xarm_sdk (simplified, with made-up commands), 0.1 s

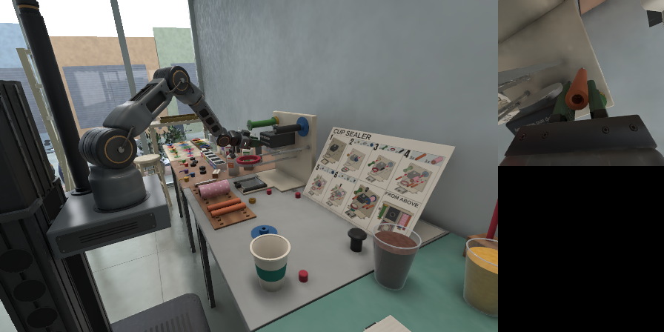R 664 268 188, 95 6 -29, 2 97 25, 23. Base. Camera 151 -766 452, 39 87 -32, 90 -43 -7
arm.set_servo_cartesian([663.6, 267.6, 188.4, 138.9, 67.3, 140.0])
arm.set_gripper_position(209)
base.move(0.0, 0.0, 0.0)

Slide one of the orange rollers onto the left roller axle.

arm.set_servo_cartesian([681.6, 267.2, 188.2, 138.9, 67.3, 140.1])
arm.set_gripper_position(198)
